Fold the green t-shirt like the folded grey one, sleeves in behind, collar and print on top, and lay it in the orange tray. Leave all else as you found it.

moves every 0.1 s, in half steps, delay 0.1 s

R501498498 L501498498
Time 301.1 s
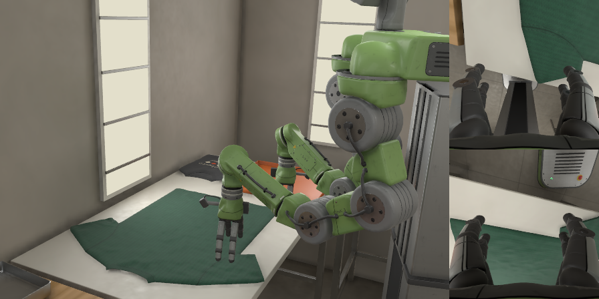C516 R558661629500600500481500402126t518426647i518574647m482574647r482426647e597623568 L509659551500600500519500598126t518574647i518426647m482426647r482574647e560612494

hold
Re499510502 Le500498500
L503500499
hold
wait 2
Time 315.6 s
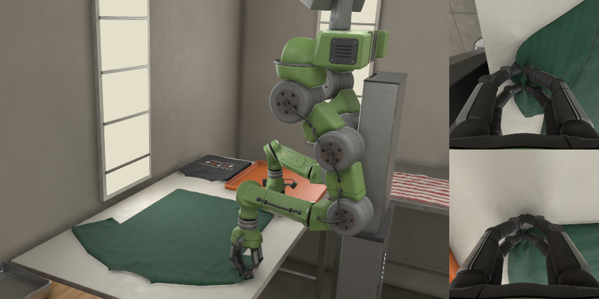C516 R558691683508600496457500410000t518498647i518507649m482508646r482492647e603629627 L523691570500600500410500543000t518505647i518489647m482491647r482506647e585622526

R500492500 L497482501
R497488501 L492474503
R497484503500498500500 L489470504
R494482504 L487466505498498499500
R493480506 L484462506
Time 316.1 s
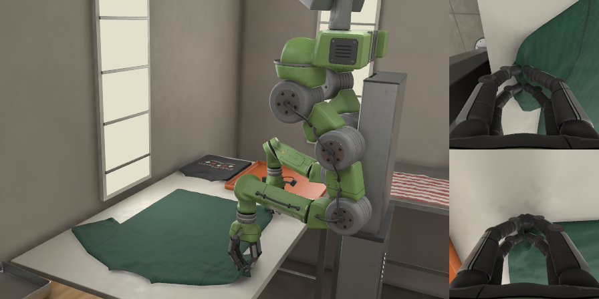C516 R558688683508600496458500409000t518498647i518507649m482508646r482492647e603629627 L521685571500600500410500543000t518505647i518489647m482491647r482506647e585621527

R491480505 L481462507
R490480507 L476460509
R488480508499500497500 L473458512
R484478510497500497500 L470456513
R480476511497500497500 L463454514
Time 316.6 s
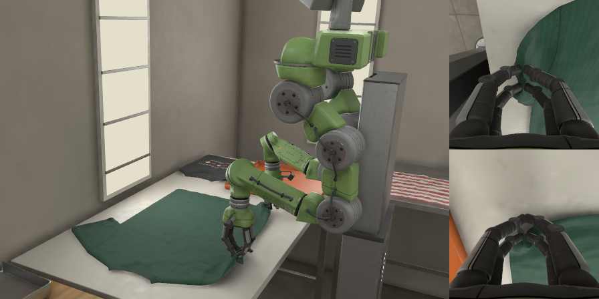C516 R555683685509599496458500409000t518498647i518507649m482508646r482492647e601628630 L515675573500600500409500542000t518505647i518489647m482491647r482506647e580623531

R477476511498500495500 L457454518
R474478512498500495500 L453458520
R474480512496500494500 L453462520
R474484512496500494500 L453468520499500497500
R474486512496500494500 L455474521
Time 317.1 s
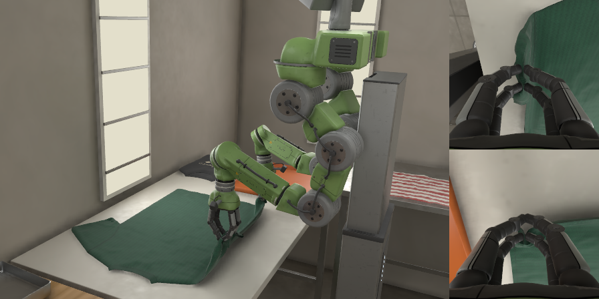C516 R549677688514599493457500409000t518498647i518507649m482508646r482492647e594626637 L504664578500600499409501542000t518505647i518489647m482491647r482506647e568623540

R474488512498500495500 L458478520499500497500
R477490511498500495500 L459480518497500497500
R478490510496500494500 L460484519498500495500
R478492510496500494500 L463486518498500495500
R478492510498500495500 L467488515
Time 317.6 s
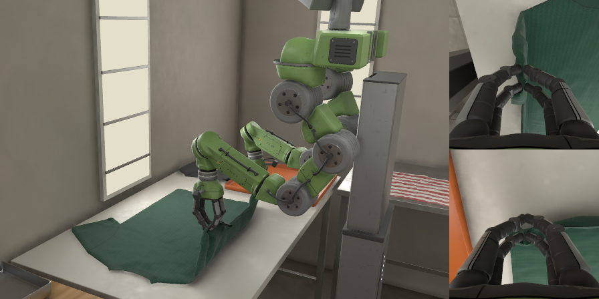C516 R542674691520598490457500410000t518498647i518507649m482508646r482492647e587623645 L492659583505600497409506542000t518505647i518489647m482491647r482506647e555619548

R481494509498500495500 L467490514499500497500
R484496506 L472494513499500497500
R487496505499500497500 L478496510499500497500
R495496502 L489498506
L496498500
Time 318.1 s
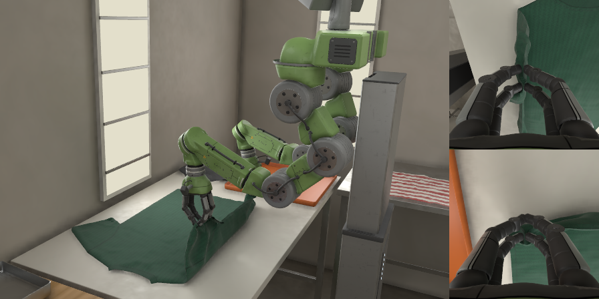C516 R538673693524596489457500410000t518498647i518507649m482508646r482492647e581621650 L485657587508600496410509542000t518505647i518489647m482491647r482506647e545616553

R503500499e500484500 Le503464497
Le505462498
Le505462498
Le503462497
R500498500
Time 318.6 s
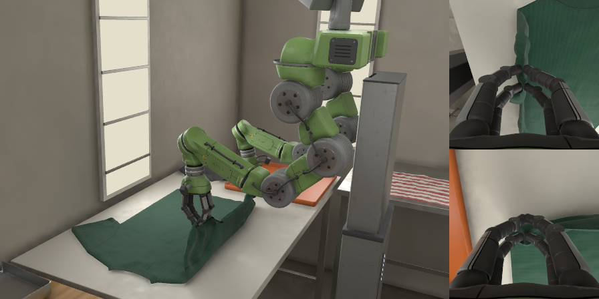C516 R538673693524596489457500410000t518498647i518507649m482508646r482492647e581618650 L484657587508600496410509542000t518505647i518489647m482491647r482506647e544615554

hold
hold
hold
hold
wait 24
R497498503e493488506 L492498503499502497500
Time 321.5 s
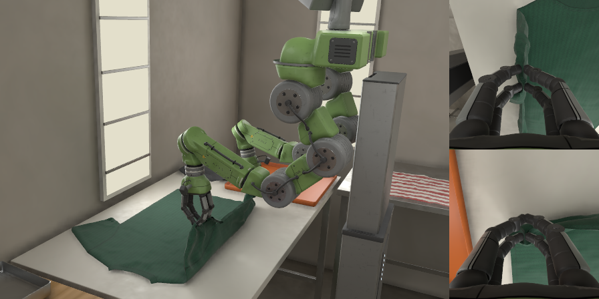C516 R538673694524596489457500410000t518498647i518507649m482508646r482492647e580618650 L484657587508600496410509542000t518505647i518489647m482491647r482506647e544616554

R491498505499500497500 L481498509
R486498507497500497500 L473500512499500497500e471486515
R485502509497500497500 L470504513499500497500e468486516
R482498510499500497500e489498510 L467502515499500497500e465480519
R482498510500500496500e490504507 L465504515499500497500e462482520
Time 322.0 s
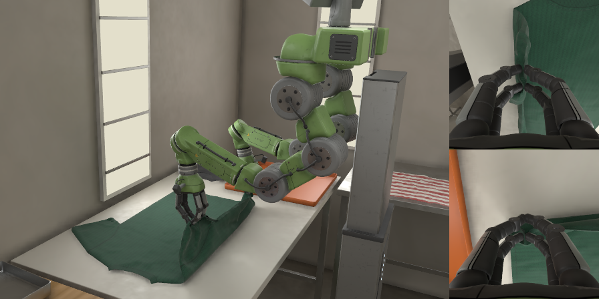C516 R535673695526596487458499409000t518498647i518507649m482508646r482492647e577615653 L479657589510599495410511542000t518505647i518489647m482491647r482506647e539613557

R482498511498500495500 L462502516499500497500e459482523
R480500511496500494500e480496515 L461504517499500497500e454482523
R478500510498500495500 L460506519498500495500e453482525
R477500511496500494500 L460510519498500495500e451488526
R475502511497500492500 L459514518498500495500
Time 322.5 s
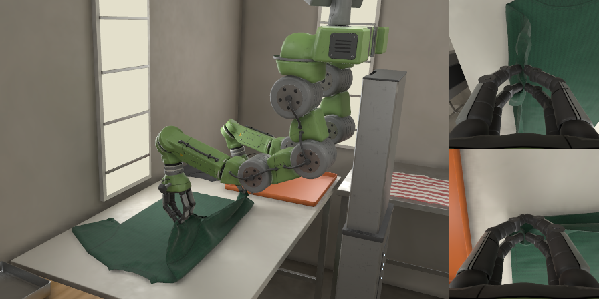C516 R530673698531594486457500409000t518498647i518507649m482508646r482492647e570615658 L469659594515599493411516542000t518505647i518489647m482491647r482506647e527607563

R475508511497500492500 L459522517497500497500
R478512510497500492500 L459528517497500497500
R480516511495500491500 L463534518498500495500
R481518509495500491500 L466536517498500495500
R481518509496500494500 L469536514498500495500
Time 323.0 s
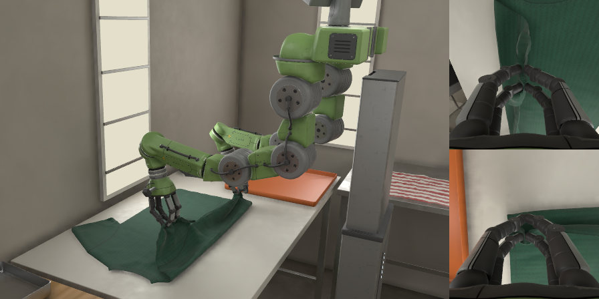C516 R523676701538591482457500409000t518498647i518507649m482508646r482492647e560612665 L458666599520597490412523542000t518505647i518489647m482491647r482506647e514607570

R484518506496500494500 L473536512
R487516505496500494500 L478536510499500497500
R489514504499498493500 L483536508499500497500
R489514504498500495500e466472522 L483534508499500497500e482502510
R492514503498500495500e468470523 L486534507499500497500
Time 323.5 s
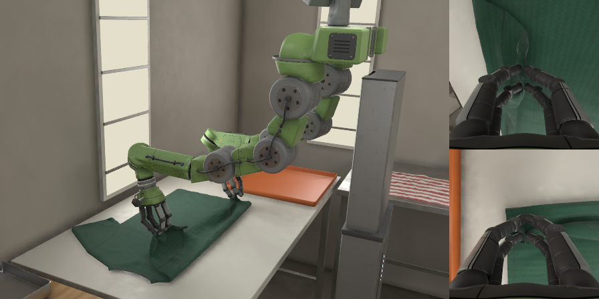C516 R519681703545587479458500409000t518498647i518507649m482508646r482492647e551611670 L451676603525596488413528541000t518505647i518489647m482491647r482506647e503607575

R494512504498500495500 L487532505497500497500
R495512502498500495500 L491528505499500497500
R495508502 L494522504501500498500
R500506500 L498514499
R503500499500500500500
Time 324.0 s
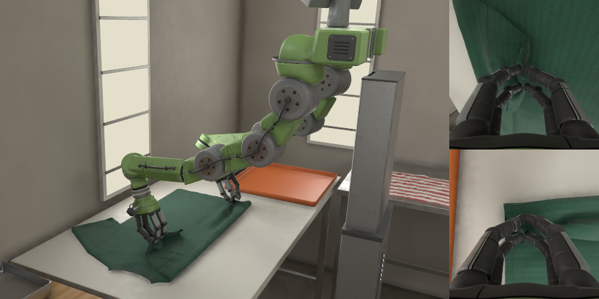C516 R517685704549584477457500409000t518498647i518507649m482508646r482492647e545606675 L447684604528595487414531541000t518504647i518489647m482491647r482506647e497606578

hold
hold
hold
hold
R503496497
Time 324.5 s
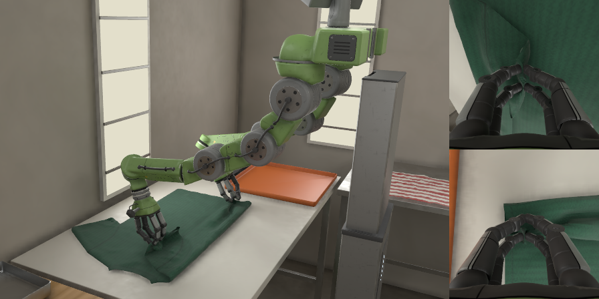C516 R517685704549584477457500410000t518498647i518507649m482508646r482492647e544606675 L447685604528595487414531541000t518504647i518489647m482491647r482506647e496606578

L503496497
hold
hold
hold
hold
hold
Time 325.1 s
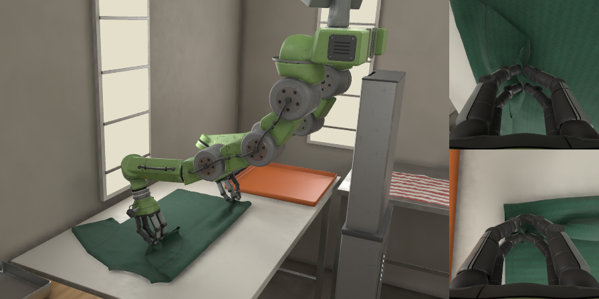C516 R517685704549584477457500410000t518498647i518507649m482508646r482492647e545606675 L447685604528595487414531541000t518504647i518489647m482491647r482506647e497606578

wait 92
Rt500533475i500452459m500456465r500544465 Lt500467476i500546464m500545464r500456464
Rt500521485i500464474m500468478r500532478 Lt500479485i500535477m500534477r500468477
Rt500495496i500494492m500495494r500504494 Lt500503496i500508494m500506494r500497494
Rt500481499i500518498m500517500r500483500 Lt500521499i500486499m500484499r500519499
Rt500478500i500523499m500521500r500479500 Lt500523500i500480500m500480500r500523500
Rt500481502m500524502r500477502 Lt500521502i500478502m500477502r500525502
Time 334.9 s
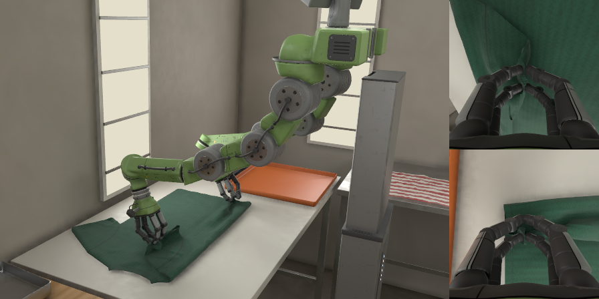C516 R517685704549584477457500410000t518491645i518507645m482510644r482490644e545606675 L447685604528595487414531541004t518511645i518491644m482490645r482509644e497606578

Ri500511501m500511501r500489501 Lt500508501i500489501m500489501r500511501
Rm500502500r500497500 Lt500501500i500497500m500497500r500502500
Rm500498500r500501500 Lt500498500i500501500r500498500
Lm500502500
hold
Rr500501500
hold
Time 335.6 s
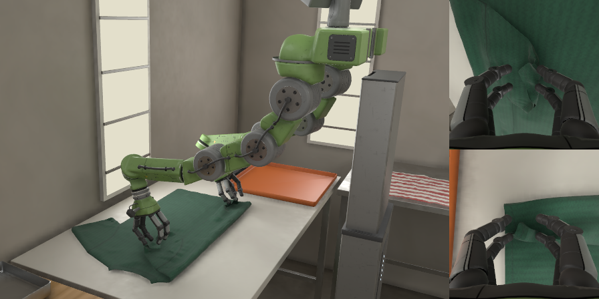C516 R517685704549584477457500409039t518472647i518528647m482528646r482471646e545606675 L447685604528595487414531541040t518528646i518472646m482472646r482528646e497606578

R503498499501500503500 L501500498499500502500
R504498502502500505500 L498502499501500503500
R505498504504500506500 L497502501502500505500
R502498505503500508500 L495500502504500506500
R499500506505500509500 L494502504503500508500
R498500508505500509500 L492504503503500508500
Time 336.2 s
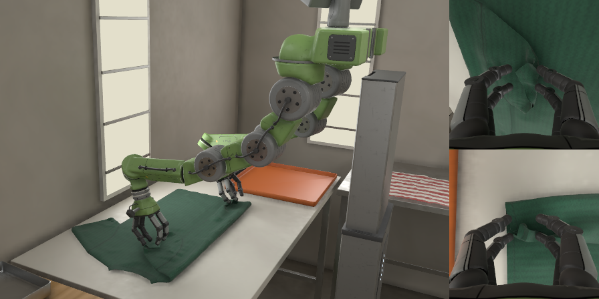C516 R517685705546586478458500409039t518472647i518528647m482528646r482472646e547608674 L446685605525596488413528541040t518528646i518472646m482472646r482528646e497607578

R497498507505500509500 L489504504503500508500
R495498506506500511500 L487500505505500509500
R490498507508500517500 L483498508506500511500
R488498508509500519500 L481498509506500511500
R482496510510500522500 L475498511506500511500
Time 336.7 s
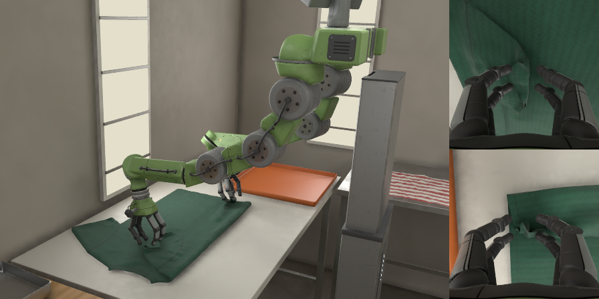C516 R515686708536592483458500409039t518472647i518528647m482528646r482472646e552612672 L442686607518598491411520542040t518528646i518472646m482472646r482528646e499609577

R477496511511500523500 L470498513507500514500
R474496512511500523500 L467498514509500515500
R474494514511500523500 L470498513507500514500
R474494514511500523500 L472496513507500514500
R473492512510500522500 L477498511507500514500
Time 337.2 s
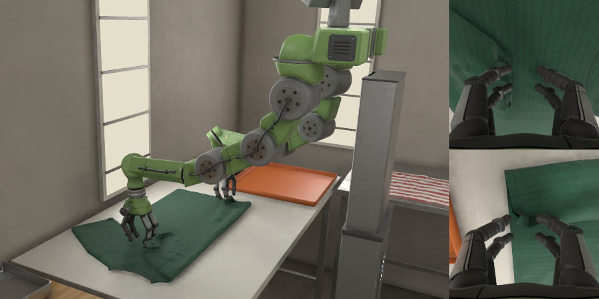C516 R508685712517598492458500409039t518472647i518528647m482528646r482472646e557616668 L434686610506600497410507543040t518528646i518472646m482472646r482528646e498609578

R476490509510500522500 L481492509507500514500
R478482510511500520500 L484482506507500514500
R481476509509500519500 L486472507507500514500
R481470509509500519500 L489468504505500513500
R481470507508500517500 L489464504506500511500
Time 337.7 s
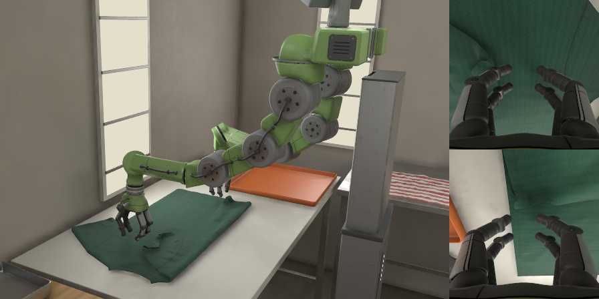C516 R500682715498600501458500409039t518472647i518528647m482528646r482472646e561619665 L428683613494600502410493543040t518528646i518472646m482472646r482528646e500611576

R483470508509500515500 L492464503505500509500
R484472506507500514500 L493468501505500509500
R489476506506500511500 L495472502503500508500
R495484502 L498482499
L500492500502500501500
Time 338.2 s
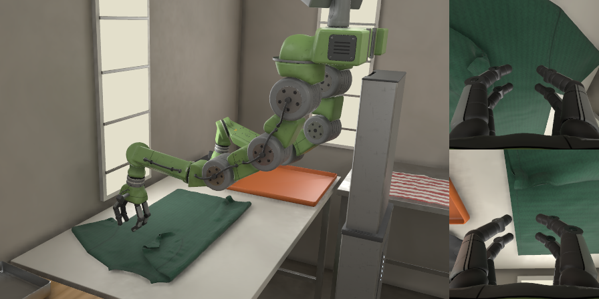C516 R495675717485599507458500409039t518472647i518528647m482528646r482472646e564621663 L425675615485599506411484542040t518528646i518472646m482472646r482528646e503613575

R501498498
hold
B501500500
B506499500
B516499500
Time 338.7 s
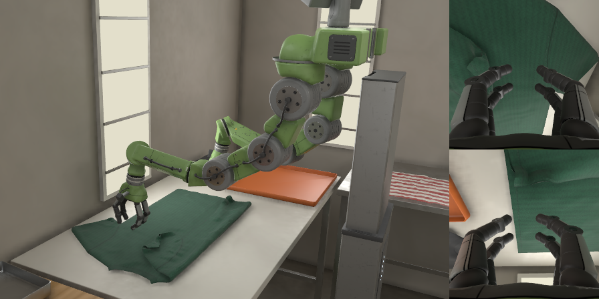C516 R495674718484598507458500409039t518472647i518528647m482528646r482472646e564621663 L425674615485599507411483542040t518528646i518472646m482472646r482528646e503613575

L500500500 B527498500
B537498499
B544497499
B547497500
B546497500
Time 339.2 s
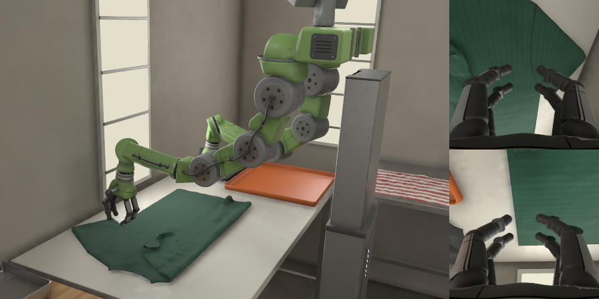C516 R483674725484598508457500410039t518472647i518528647m482528646r482472646e551620671 L412674622484599507411483542040t518528646i518472646m482472646r482528646e490612582

B541497500
B534497499
B525498500
B513499500
hold
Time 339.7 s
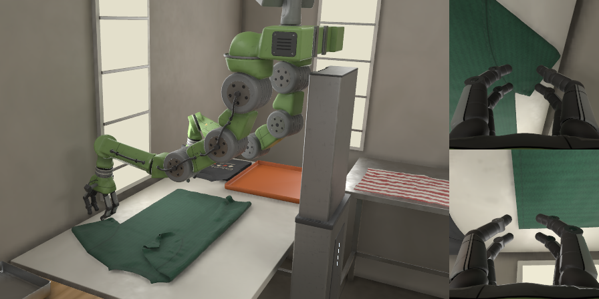C516 R464674735485599507457500410039t518472647i518528647m482528646r482472646e534621680 L394674633485599507411483542040t518528646i518472646m482472646r482528646e473613592

hold
hold
hold
hold
hold
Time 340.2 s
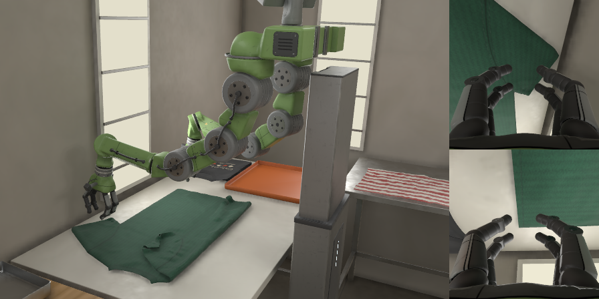C516 R465673735484598508457500410039t518472647i518528647m482528646r482472646e533621681 L394673632484598507411483542040t518528646i518472646m482472646r482528646e472613592

hold
hold
hold
hold
hold
